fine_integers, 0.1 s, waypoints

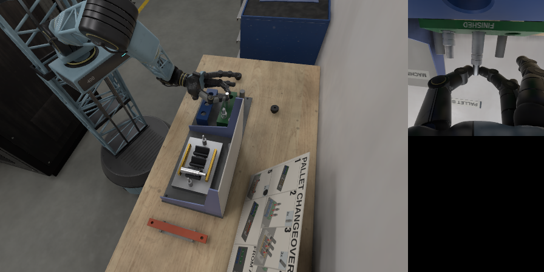R 656 250 128, 95 25 -17, -25 97 0, 8, tips 0 -17 175, 30 95 176, 0 14 177, -30 95 176. Camera 1067 -304 849, -41 38 -83, 79 61 -11
65636,24981,12794,-2189,17271,1852,815,0,-1721,17489,3034,9484,17609,0,1424,17679,-3034,9500,17650

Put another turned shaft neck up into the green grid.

65617,24984,11128,-2245,17306,1897,0,0,399,16479,3034,9502,17603,0,-1819,15966,-3034,9539,17636
